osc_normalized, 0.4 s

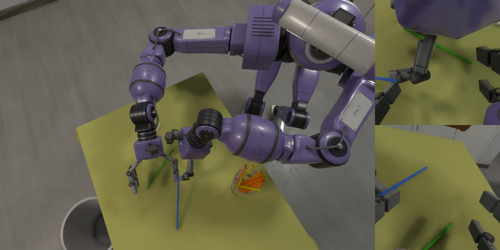R 761 -389 63, 75 40 -52, 50 -86 6, 127. L 654 -349 55, 29 -33 -90, -87 -48 -10, 128. Camera 826 -213 835, -37 -18 -91, -32 95 -5

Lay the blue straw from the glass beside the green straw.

[0.005, -0.081, -0.135, -0.157, 0.098, 0.125, -0.99, -0.017, -0.136, -0.118, -0.057, 0.139, 0.124, -1.00]
